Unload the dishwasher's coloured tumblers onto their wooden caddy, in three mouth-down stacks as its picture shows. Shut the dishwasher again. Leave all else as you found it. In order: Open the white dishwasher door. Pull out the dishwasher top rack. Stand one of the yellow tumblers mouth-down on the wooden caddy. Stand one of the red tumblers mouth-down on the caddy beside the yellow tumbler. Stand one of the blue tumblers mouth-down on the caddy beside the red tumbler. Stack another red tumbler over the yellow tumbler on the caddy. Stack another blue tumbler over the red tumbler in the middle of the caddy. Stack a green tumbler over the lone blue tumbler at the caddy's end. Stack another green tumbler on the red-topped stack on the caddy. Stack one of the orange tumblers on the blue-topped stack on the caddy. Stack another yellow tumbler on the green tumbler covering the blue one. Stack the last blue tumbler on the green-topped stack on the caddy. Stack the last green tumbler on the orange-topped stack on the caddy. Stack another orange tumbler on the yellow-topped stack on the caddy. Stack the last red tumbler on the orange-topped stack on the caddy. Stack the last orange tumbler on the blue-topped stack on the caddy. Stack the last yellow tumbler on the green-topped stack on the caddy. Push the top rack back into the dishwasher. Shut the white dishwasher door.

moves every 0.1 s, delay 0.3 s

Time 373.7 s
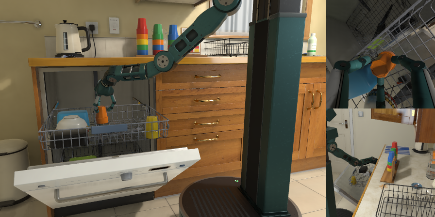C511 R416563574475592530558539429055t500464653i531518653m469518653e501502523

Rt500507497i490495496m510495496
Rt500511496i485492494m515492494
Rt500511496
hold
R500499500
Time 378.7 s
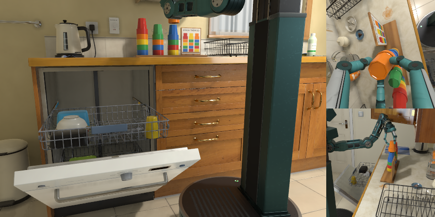C511 R516428635521592533450539423048t500468652i528516652m472516652e514438574

R499500498i485493495m515493495
Ri485493494m515493494
Ri485493494m515493494
R500500500i485493495m515493494
Ri485493495m515493494
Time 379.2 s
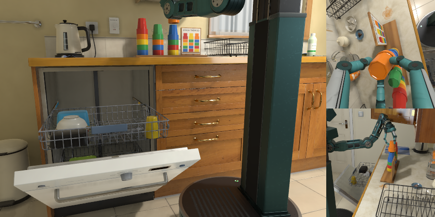C511 R516428635521592533450539423048t500468652i528516652m472516652e514438573

R499505500i485493495m515493494
R498513499i485493494m515493494
R498520498i485493495m515493495
R499524499i485493495m515493495
R499525499i485493495m515493495
R500524500499500500500i485493494m515493494
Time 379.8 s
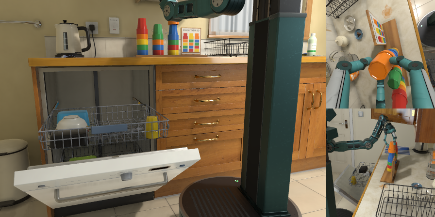C511 R515431634521592533450539423048t500468652i528516652m472516652e513441573

R500519500i485493494m515493494
R500514500i485493494m515493494
R500509499i485493495m515493494
Ri485493495m515493494
Ri485493495m515494494
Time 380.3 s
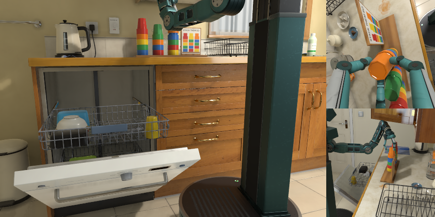C511 R515443634521592532450539423048t500468652i528516652m472516652e514452573

Ri485493495m515494495
Ri485493495m515494495
Ri485493495m515494495
Ri485493494m515494494
R501499500i485493494m515494494
Ri485494495m515494495
Ri485494495m515494495
Ri485494495m515494495
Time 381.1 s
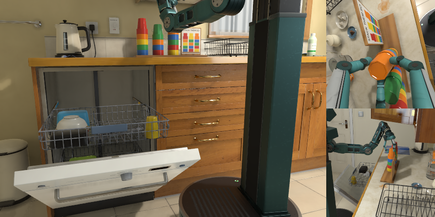C511 R515445634521592532450539422048t500468652i528516652m472516652e514454573

Ri485494495m516494495
Rt500507498i488495496m512495496
R500499500t500502499i496498499m504498499
Rt500499500i501500500m499500500
R500498500t500499500i501501500m499501500
R500497500t500498500i501501500m499501500
R500489500t500498500i502501500m498501500
R499480499t500494500i504503500m495503500
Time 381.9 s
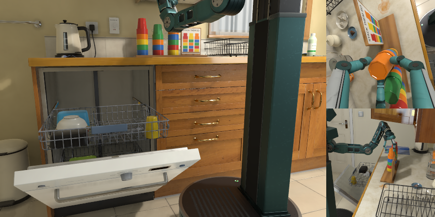C511 R515445634521592532450539422051t500467652i530517652m471517652e514454573

R497474494501499500500t500492500i507504500m493504500
R493476487503498500500t500493500
R485487475506497501500m496502500
R477500465508496501500t500498500
R472517458508494501500
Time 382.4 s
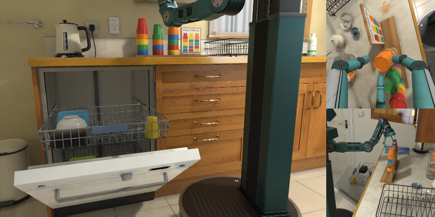C511 R515437634521592533450539422061t500461652i534519652m466519653e513448573

R472530455507493502500
R476540456505493502500
R480545459503493502500
R483548459502492502500
R485548459501491502500
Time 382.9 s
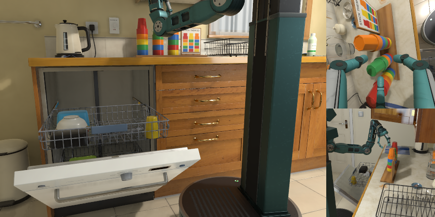C511 R501442614514587548457549424069t500457652i537521652m463521652e501461561

R487548458500490501500
R489546457499489500500
R491545456498489500500
R491545456498488500500
R492545456498488499500
